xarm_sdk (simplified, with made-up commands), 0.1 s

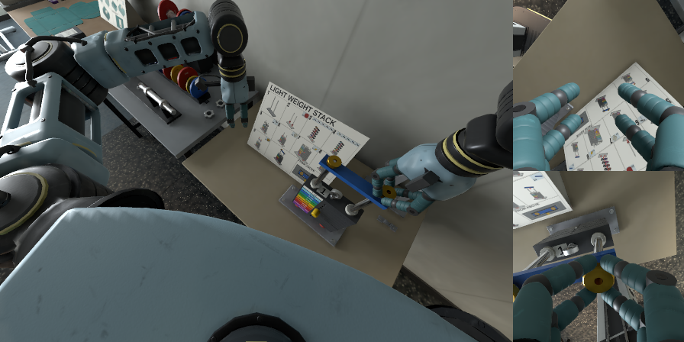R 315 -192 381, 0 0 -100, -60 -80 0, 2, tips 19 -9 129, 19 10 129, -19 10 129, -19 -10 129. L 443 201 328, 0 1 -100, 91 41 0, 37, tips 19 27 131, 19 -26 131, -19 -27 131, -19 26 131. Base. Camera 112 21 714, 42 15 -90, 34 -94 0
right.set_servo_cartesian([315.3, -192.2, 381.2, 180.0, 0.0, -37.1])
right.set_gripper_position(17)
right.move_thumb(19.0, -8.8, 129.1)
right.move_index(18.6, 9.5, 129.5)
right.move_middle(-18.6, 10.1, 129.3)
right.move_ring(-18.6, -9.8, 129.3)
left.set_servo_cartesian([442.7, 200.5, 328.1, 179.9, -0.4, 114.1])
left.set_gripper_position(278)
left.move_thumb(18.9, 26.5, 131.1)
left.move_index(18.6, -26.2, 131.1)
left.move_middle(-18.6, -26.6, 130.9)
left.move_ring(-18.6, 26.1, 131.0)
base.move(0.0, 0.0, 0.0)

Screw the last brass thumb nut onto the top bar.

right.set_servo_cartesian([314.6, -192.5, 376.0, 179.9, 0.0, -37.1])
right.set_gripper_position(0)
right.move_thumb(18.0, -0.2, 125.2)
right.move_index(18.6, -5.3, 122.5)
right.move_middle(-18.6, -3.6, 123.1)
right.move_ring(-18.6, 5.0, 122.3)
left.set_servo_cartesian([442.6, 200.7, 328.1, 179.9, -0.3, 114.1])
left.move_thumb(19.0, 26.5, 131.1)
left.move_index(18.6, -26.2, 131.2)
left.move_middle(-18.6, -26.3, 130.8)
left.move_ring(-18.6, 25.7, 130.9)
base.move(0.1, -0.1, 0.0)
